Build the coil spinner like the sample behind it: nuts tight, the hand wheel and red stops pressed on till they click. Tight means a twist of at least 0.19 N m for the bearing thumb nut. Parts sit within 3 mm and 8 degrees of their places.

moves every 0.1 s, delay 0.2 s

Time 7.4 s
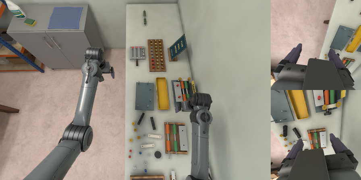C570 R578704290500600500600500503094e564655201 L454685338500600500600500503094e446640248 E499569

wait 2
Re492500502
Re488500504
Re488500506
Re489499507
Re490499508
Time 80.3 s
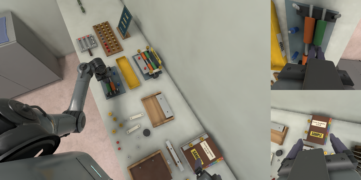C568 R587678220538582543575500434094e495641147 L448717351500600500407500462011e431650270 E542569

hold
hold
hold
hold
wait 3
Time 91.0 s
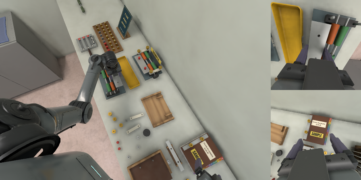C568 R587678220538582543575500434094e495641147 L465711358500600500407500462051e437648281 E542569

hold
hold
hold
L500501500500500500510
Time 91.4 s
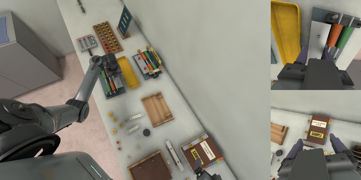C568 R587678220538582543575500434094e495641147 L465715358500600500408500462051e434647282 E542569

L500501500500500500504
hold
hold
hold
hold
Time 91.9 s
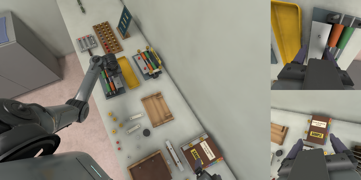C568 R587678220538582543575500434094e495641147 L465715358500600500408500462061e434647282 E542569

hold
hold
hold
hold
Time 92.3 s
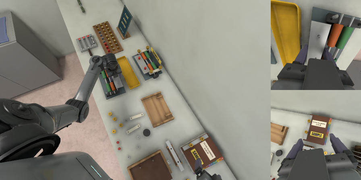C568 R587678220538582543575500434094e495641147 L465715358500600500408500462055e434647282 E542569

Le503501497
Le506503492
L501500500e507503489
Le506503488
hold
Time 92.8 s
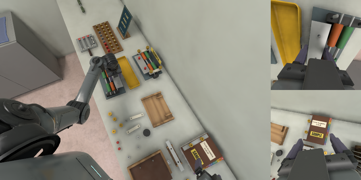C568 R587678220538582543575500434094e495641147 L465715358500600500408500462055e435648280 E542569

Le504502491
L499498500
L500492499
L500483499
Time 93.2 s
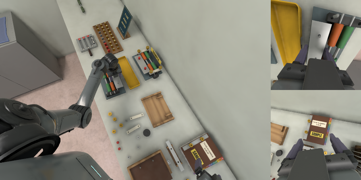C568 R586678220538582543575500434094e495641147 L465715358500600500408500462055e437649276 E542569

L502471497
L505466489500498500500
L510472476500494500500e513504473
L514483463499488500500
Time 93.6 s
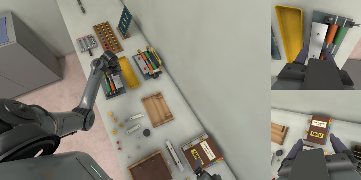C568 R587678220538582543575500434094e495641147 L466706357500600501408500462055e441650273 E542569

L517493453499478500500
L519498450500471500500
L519501449500468500500
L519501450499466500500
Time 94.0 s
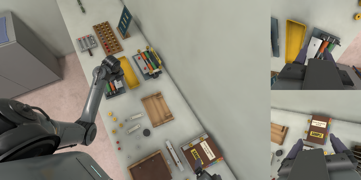C568 R587678220538582543575500434094e495641147 L472699340500600500420500440055e444651258 E542569

L519500451499466500500
L520500451500466500500
L519501450500466500500
L519501451499467500500
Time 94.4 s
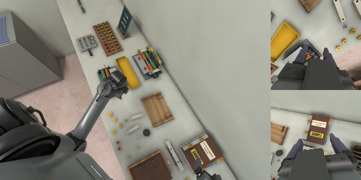C568 R587678220538582543575500434094e495641147 L481699318500600501460500408055e434651243 E542569

L519503452499467499500
L518508454500469499500
L514518461500476500500
L511525472499484500500
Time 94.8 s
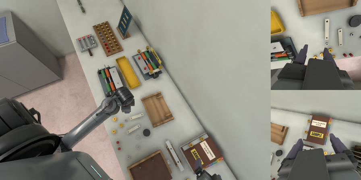C568 R587678220538582543575500434094e495641147 L489700296500600500510500400055e420649239 E542569

L507526485499491500500
L504522494500496499500
L501516499
L500511500
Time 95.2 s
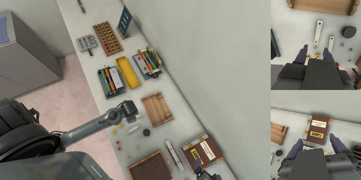C568 R587678220538582543575500434094e495641147 L493710285500600500531500405055e413648243 E542569

hold
L500501501
hold
L500500500
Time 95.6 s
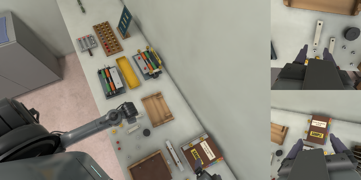C568 R587678220538582543575500434094e495641147 L493714285500600500532500405055e413648243 E542569

L500502500500500500475
L500507500
L500514500
L500520500
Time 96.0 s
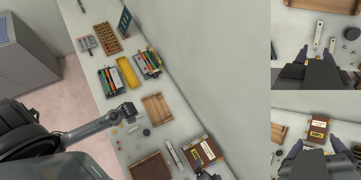C568 R587678220538582543575500434094e495641147 L493715285500600500532500405055e413648243 E542569

L501522500
L501517500
L500511500
hold
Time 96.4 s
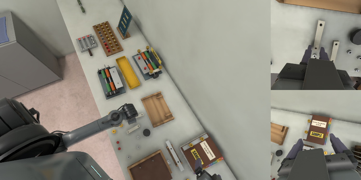C568 R587678220538582543575500434094e495641147 L493723285500600500531500405030e415649244 E542569

hold
L500500500
hold
L500500500500500500470
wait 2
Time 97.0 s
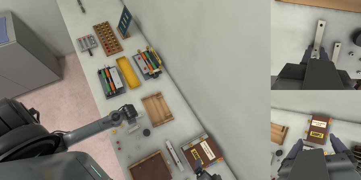C568 R587678220538582543575500434094e495641147 L493725285500600500531500405030e415649244 E542569

hold
hold
hold
hold
hold
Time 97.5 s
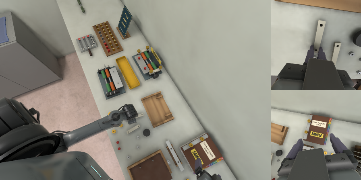C568 R587678220538582543575500434094e495641147 L493725285500600500531500405017e415649244 E542569

L500493500
L500483500
L499468501
L498456503
L492453512
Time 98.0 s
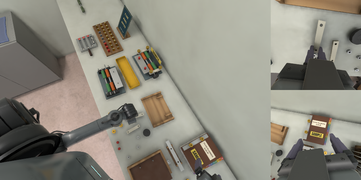C568 R587678220538582543575500434094e495641147 L493720285501600500531500405017e414648244 E542569

L484458523
L475473535499499501500
L469487545
L466495549500499501500
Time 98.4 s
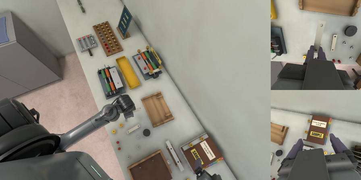C568 R586678220538582543575500434094e495641147 L488701292501600500532500405017e414648240 E542569

L465499550501498500500
L465500550
L466500550501499501500
L466500551501498501500
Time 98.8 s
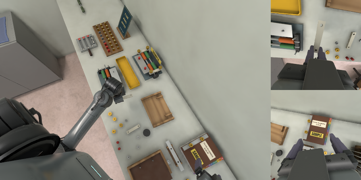C568 R587678220538582543575500434094e495641147 L473699313501600499534499406017e424649236 E542569

L465501551
L465501550
L465500550501499501500
L465499551501498501500
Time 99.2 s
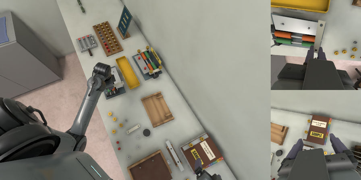C568 R587678220538582543575500434094e495641147 L458699335500600500535499406017e434651246 E542569

L465500551500498500500
L467500548
L469500545
L475503536
